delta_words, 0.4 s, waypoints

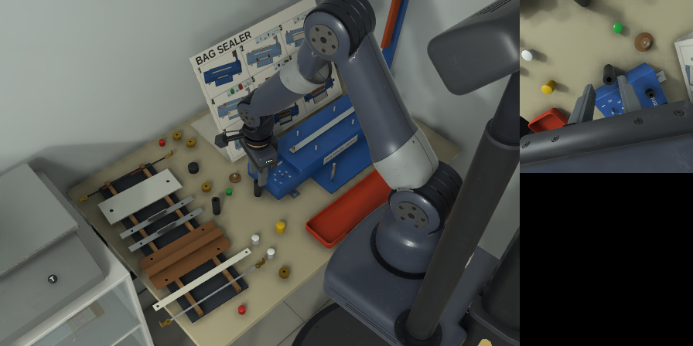R -10 1103 927, 0 100 0, -45 0 89, 36. Base. Camera 1185, 0 76 65, 100 0 0

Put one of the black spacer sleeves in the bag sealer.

R left 1 down 35 away 3
